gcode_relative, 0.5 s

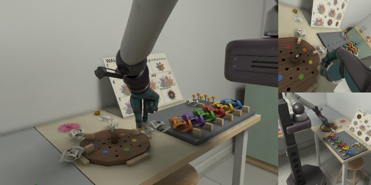R 412 155 81, 0 0 -100, 54 -84 0, 7, tips 15 36 124, 24 58 125, 7 58 125, -10 43 56, -22 42 51. Base. Camera -92 581 339, 74 -62 -24, -65 -76 -3

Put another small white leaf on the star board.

G91 G1 X-0.2 Y0.3 Z-23.4 A0.0 B0.0 C0.0 S0.0
